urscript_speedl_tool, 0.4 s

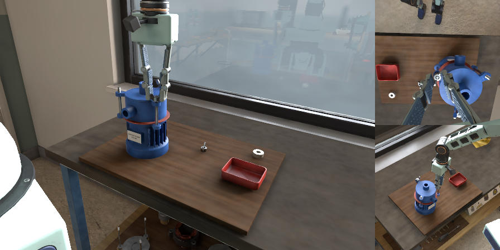R -71 209 636, 0 100 1, -97 0 24, 24. Base. Camera 423, 2 42 91, 100 -4 0

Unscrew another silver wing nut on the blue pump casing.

speedl(in_tool([0.000, 0.000, -0.001, 0.01, 0.01, -2.25]), a=5)
rq_move(212)
set_base([0.000, 0.000, 0.000])
